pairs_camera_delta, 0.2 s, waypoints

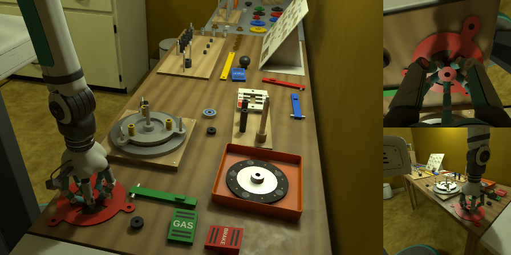R -240 159 807, -2 83 56, -25 -55 80, 33, tips 0 -24 146, 24 -8 147, 14 20 147, -15 20 147, -23 -7 147. Camera 613, 2 -82 -56

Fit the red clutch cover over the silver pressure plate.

position x=+0 y=-10 z=-7 grip=-15 thumb thumb_x=+0 thumb_y=+12 thumb_z=-7 index index_x=-18 index_y=+6 index_z=-11 middle middle_x=-11 middle_y=-14 middle_z=-9 ring ring_x=+11 ring_y=-15 ring_z=-10 little little_x=+19 little_y=+6 little_z=-11
